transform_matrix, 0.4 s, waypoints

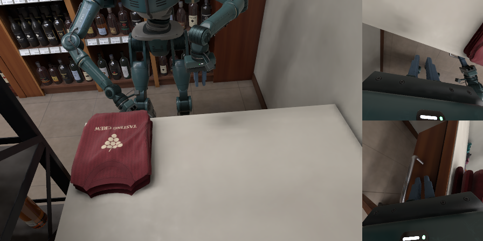R 567 -43 744, 55 63 -55, 36 41 84, 10. L 567 233 985, 1 0 -100, 16 -99 0, 18. Base. Camera 1409 209 1678, -68 -5 -73, -1 100 -6
right matrix: -0.753 0.364 0.548 0.567 0.658 0.406 0.634 -0.043 0.009 0.838 -0.546 0.744; gripper: 0.010
left matrix: 0.987 0.163 0.009 0.567 0.163 -0.987 0.001 0.233 0.009 0.001 -1.000 0.985; gripper: 0.018
base: 0.000 0.000 0.000

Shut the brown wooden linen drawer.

right matrix: -0.747 0.354 0.562 0.567 0.664 0.396 0.634 -0.043 0.002 0.847 -0.531 0.744; gripper: 0.013
left matrix: 0.984 0.179 0.010 0.568 0.179 -0.984 -0.001 0.234 0.010 0.002 -1.000 0.984
